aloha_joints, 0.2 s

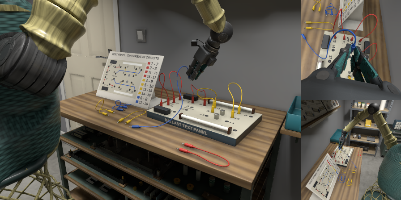R joints 143 5 -11 103 47 -56 51, 751 -225 210, 6 58 -81, 99 -10 0, 11. Torso joints 637. Base. Camera -119 -817 441, 67 67 -33, 70 -71 -2
[2.504, 0.093, -0.185, 1.791, 0.824, -0.972, 0.895, 0.10, 0.637, 0.000, 0.000, 0.000]

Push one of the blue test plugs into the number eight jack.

[2.495, 0.203, -0.134, 1.892, 1.065, -0.753, 0.861, 0.00, 0.637, 0.000, 0.000, 0.000]
